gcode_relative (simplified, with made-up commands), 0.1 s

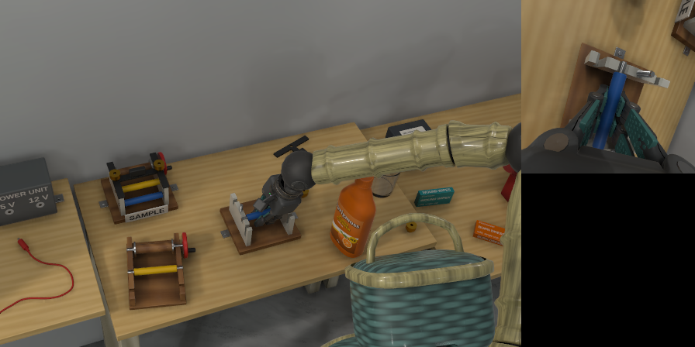R 689 170 56, 19 27 -94, 88 38 29, 13. Camera -385 256 1356, 68 -4 -73, 3 -100 8

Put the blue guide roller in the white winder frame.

G91 G1 X0.1 Y0.0 Z-2.9 A0.0 B0.0 C0.0 S28.2
